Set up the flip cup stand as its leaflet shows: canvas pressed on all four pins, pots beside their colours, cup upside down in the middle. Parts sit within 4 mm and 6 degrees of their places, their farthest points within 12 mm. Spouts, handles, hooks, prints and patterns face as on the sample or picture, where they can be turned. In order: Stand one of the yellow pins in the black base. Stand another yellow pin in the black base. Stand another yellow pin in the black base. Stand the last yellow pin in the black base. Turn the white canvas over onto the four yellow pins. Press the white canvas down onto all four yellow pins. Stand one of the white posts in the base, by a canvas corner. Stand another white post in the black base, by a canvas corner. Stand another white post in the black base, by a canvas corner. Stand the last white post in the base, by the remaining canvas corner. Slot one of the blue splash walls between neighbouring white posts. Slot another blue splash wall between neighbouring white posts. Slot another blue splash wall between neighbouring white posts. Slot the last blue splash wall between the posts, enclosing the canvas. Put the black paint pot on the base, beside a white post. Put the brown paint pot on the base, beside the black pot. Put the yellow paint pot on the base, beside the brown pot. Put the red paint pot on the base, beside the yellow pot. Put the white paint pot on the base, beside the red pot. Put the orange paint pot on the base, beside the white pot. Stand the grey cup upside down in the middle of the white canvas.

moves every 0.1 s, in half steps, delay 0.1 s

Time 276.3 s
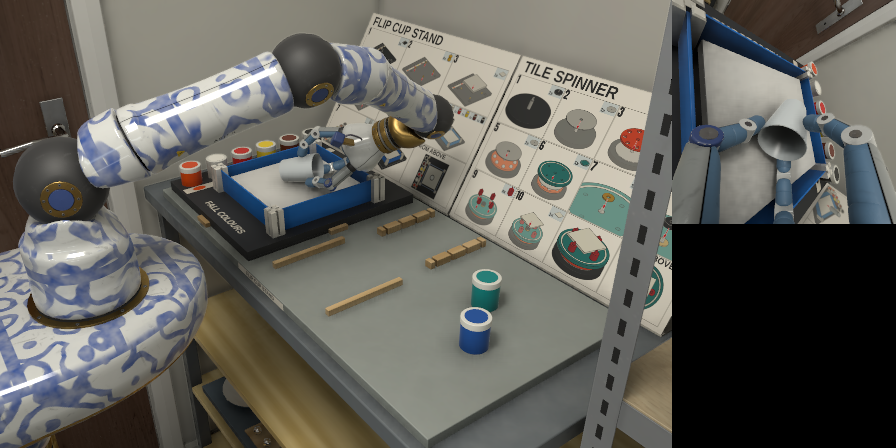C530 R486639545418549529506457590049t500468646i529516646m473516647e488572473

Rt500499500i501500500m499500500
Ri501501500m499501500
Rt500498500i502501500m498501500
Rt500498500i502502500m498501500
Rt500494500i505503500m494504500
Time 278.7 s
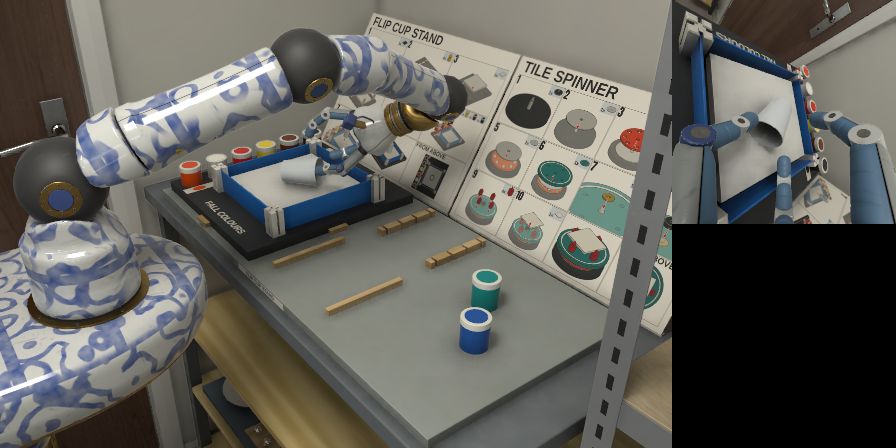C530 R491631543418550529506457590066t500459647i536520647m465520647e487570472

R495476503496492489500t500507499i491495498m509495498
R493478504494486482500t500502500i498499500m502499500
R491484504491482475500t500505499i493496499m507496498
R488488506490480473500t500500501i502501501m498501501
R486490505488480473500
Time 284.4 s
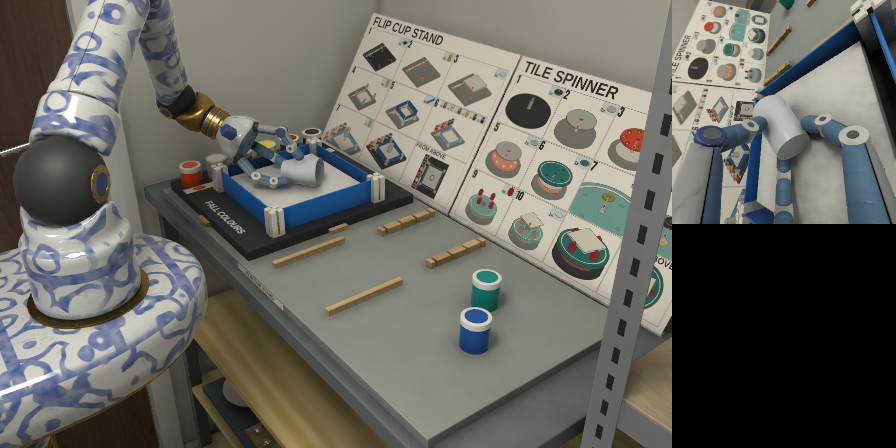C530 R474640549585545474456589513045t500470647i527515647m473516647e422549513

Rt500503499i494497498m505497498
Rt500504498i492496497m508496497
Rt500505498i492495497
Ri493496498
hold
hold
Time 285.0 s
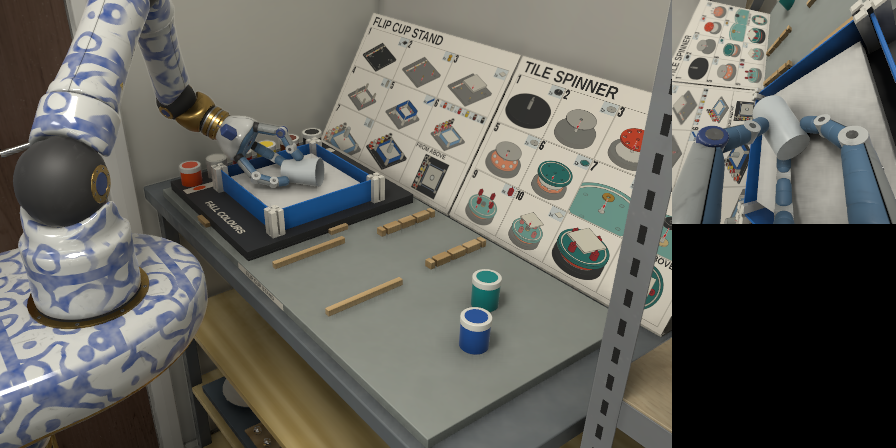C530 R474640549585545474456589513043t500472647i526514646m473515646e422549513

R500490500503500507500
R500480500505500515500
R502474500509500525500
R502472500509500531500
R502474500509500533500
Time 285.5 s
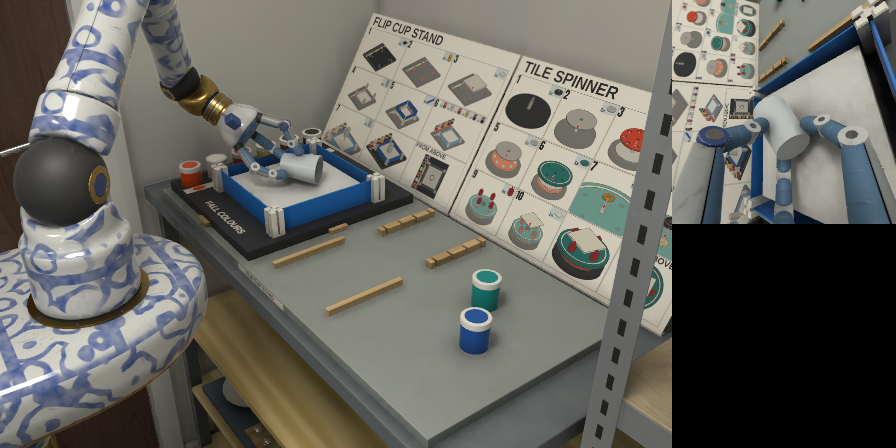C530 R474636549578558477445582516042t500472646i526514647m474515646e425543509

R502476500511500533500
R504480499511500533500
R506482499510502535500i492498498m507497499
R506484499510502535500
R506486499510500535500
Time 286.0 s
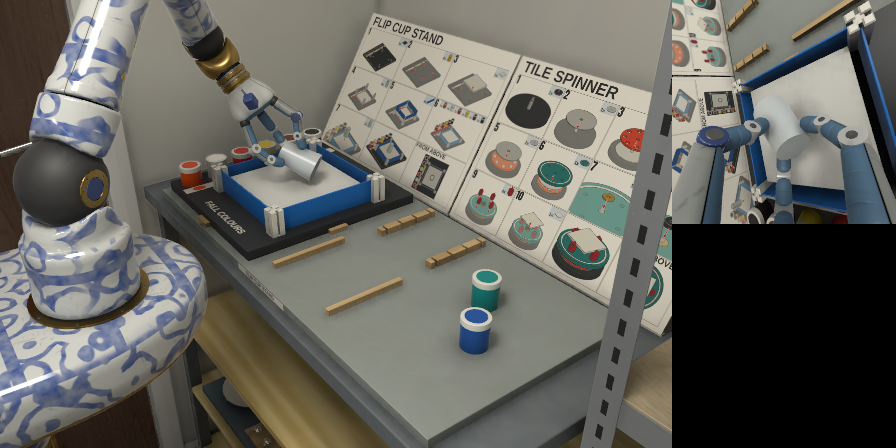C530 R474631549556581483422558523042t500473646i526515647m473515646e433533496

R506488499511500533500
R506492499511500533500
R506494499510500535500
R508494500510500535500
R508496500511500533500
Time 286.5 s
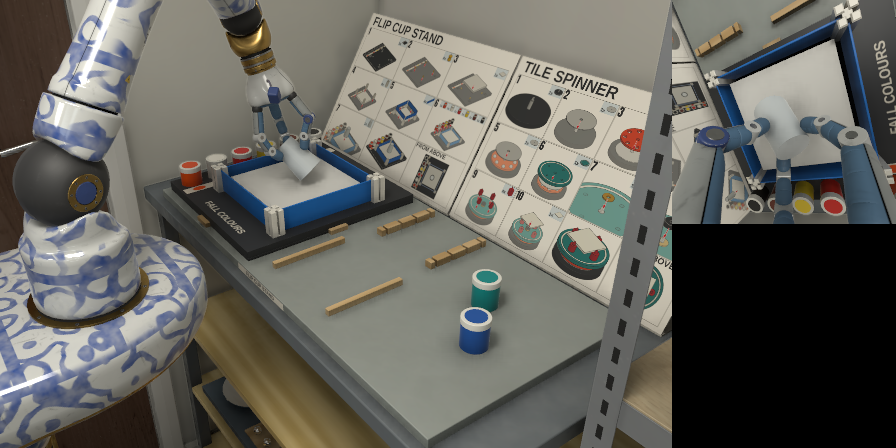C530 R475629549527596491408528527042t500473646i525515647m473515647e442529486

R507500497511502533500
R509500498510502535500
R509500498510500535500i493497498m508498498
R508502500510500535500
R508504500511500533500
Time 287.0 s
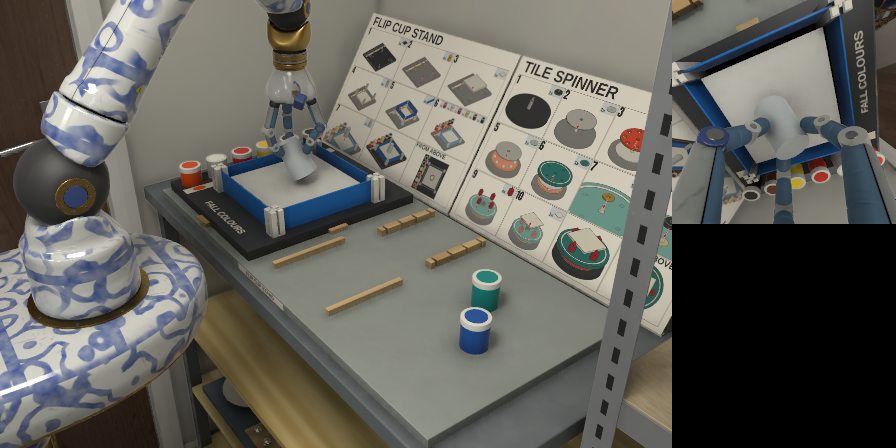C530 R477629549495600501404495528042t500473646i525515647m473515647e453532480

R509506498511500533500t500503499
R509506498511500533500
R508504500511500531500
R506504499510500529500
R504506499507500522500
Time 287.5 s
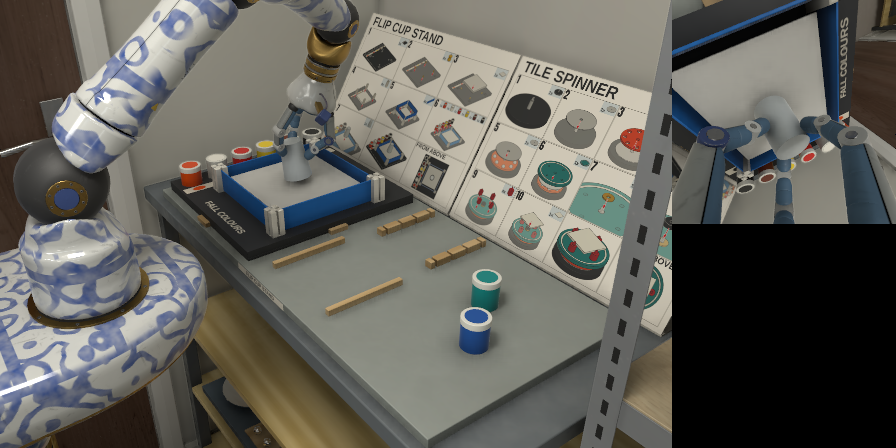C530 R478630549465593510411464526042t500473646i525515647m473515647e467540475

R504504499505500515500
R502502499502502509500
hold
hold
hold
R503504497501500502500
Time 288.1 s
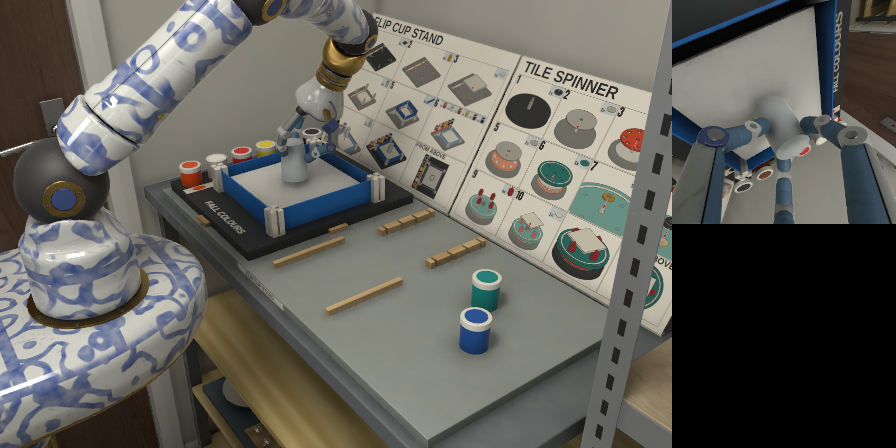C530 R478631549456589513415454525042t500473646i525515647m473515647e472545473

R503510495505500505500
R503512495
R500508498
R500504500
R500502500
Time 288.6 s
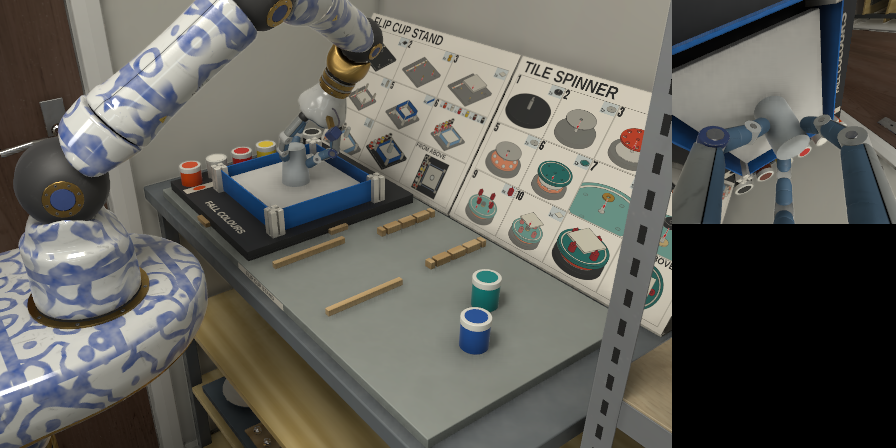C530 R479633548454587515416451524042t500473646i525515647m473515647e474546472

Rt500502499
Rm508498497
Ri494498498m506498498
Rt500501500i498499500m502499500
Rt500499500i501500500m499500500
Ri501501500m499501500
Rt500498500i502501500m498501500
Rt500497500i502501500m498501500
Rt500493500i505502500m496503500
Rt500490501i507503500m494503500
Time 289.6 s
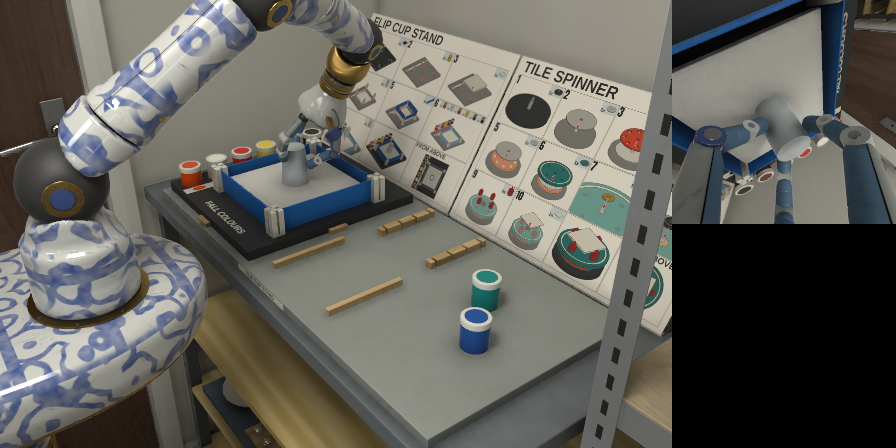C530 R479633548454587515416452524048t500471646i528517647m471517647e474546472

hold
R500498500m497501500
Rt500498500
hold
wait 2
R507478497
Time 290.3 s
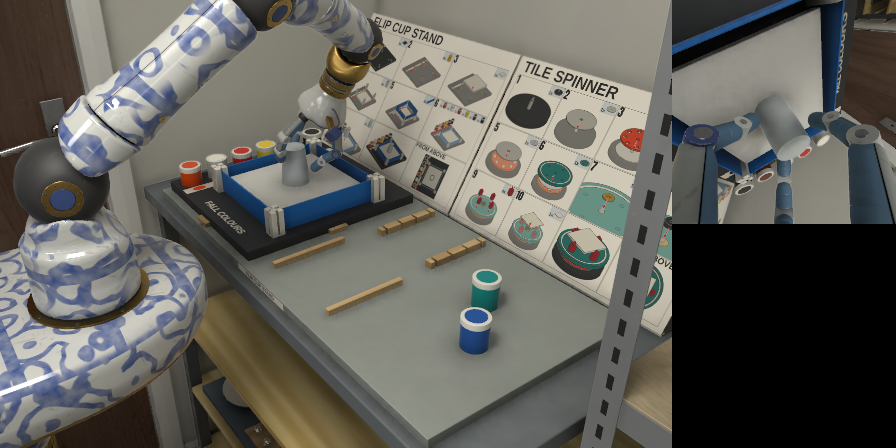C530 R479633548454587515416452524063t500461647i534520647m466520647e474546472

R516454493
R527434482
R538422468
R547426449
R550436434
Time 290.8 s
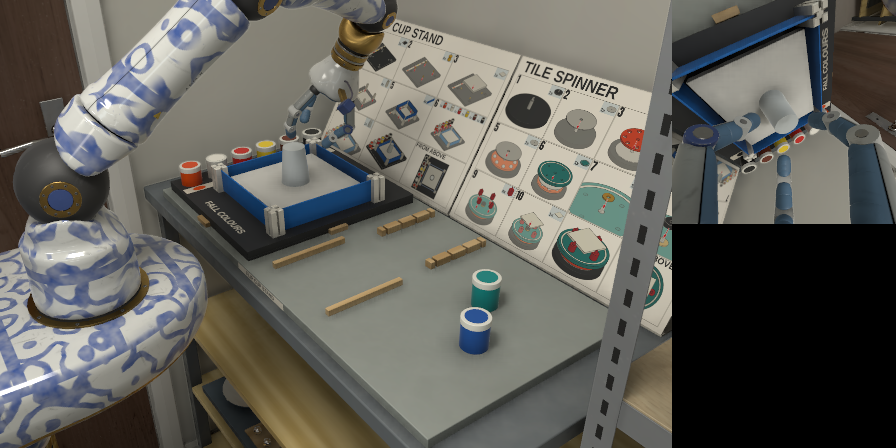C530 R486618543454588515416452524063t500461647i534520647m466520647e472542469

R554442426
R554442426
R549448431
R545452441
R535462455
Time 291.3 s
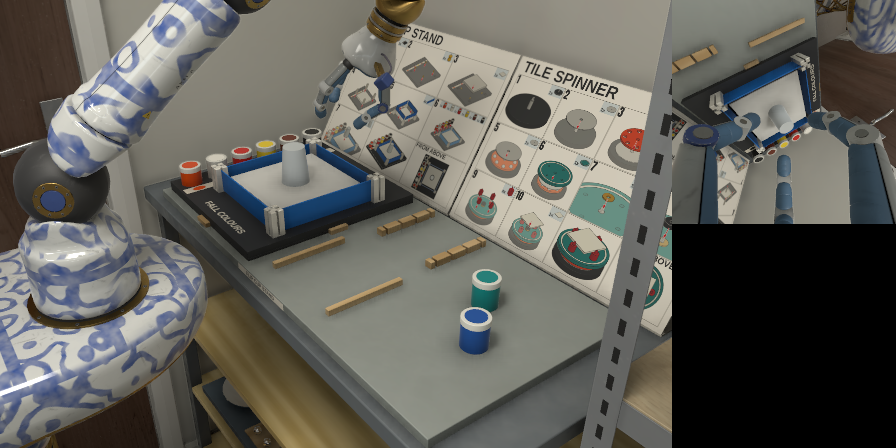C530 R500602523454588515416452524063t500461647i534520647m466520647e471537458

R524476467
R512488482
hold
hold
hold
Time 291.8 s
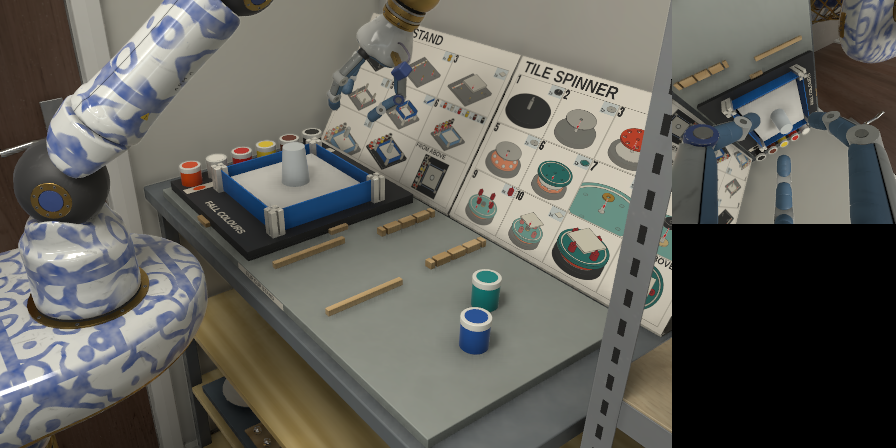C530 R504597517454588515416452525063t500461647i534520647m466520647e472537455

hold
hold
hold
hold
hold
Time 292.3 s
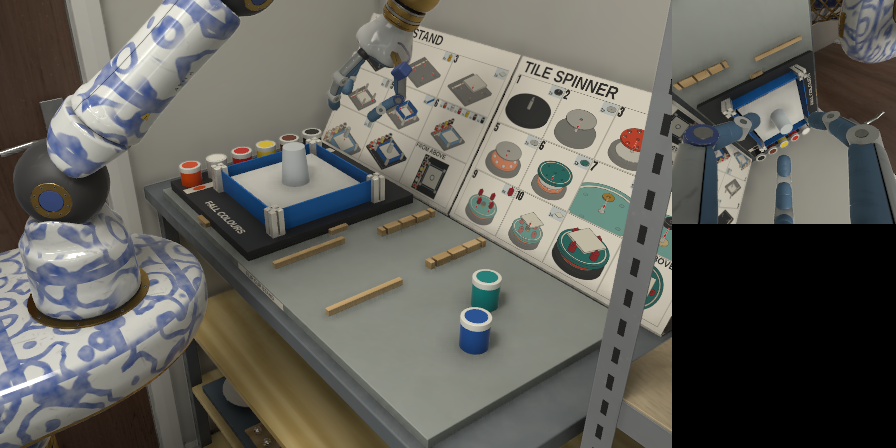C530 R504597518454588515416452525063t500461647i534520647m466520647e472538455

hold
hold
hold
hold
hold
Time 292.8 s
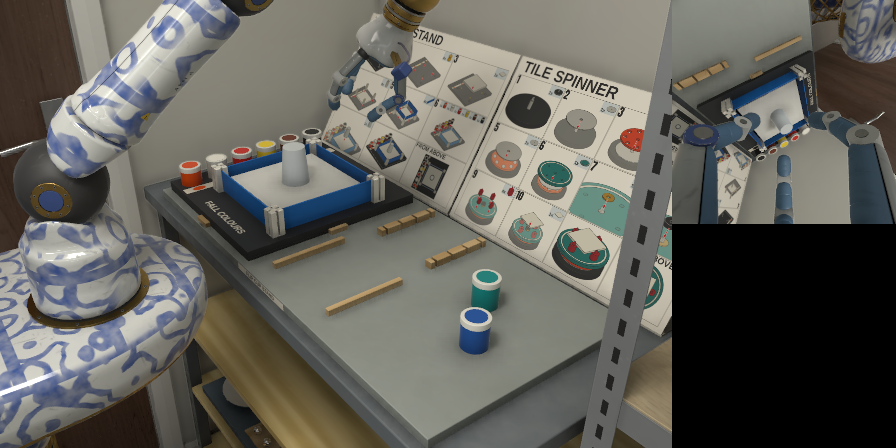C530 R504597518454588515416452525063t500461647i534520647m466520647e472538455

done
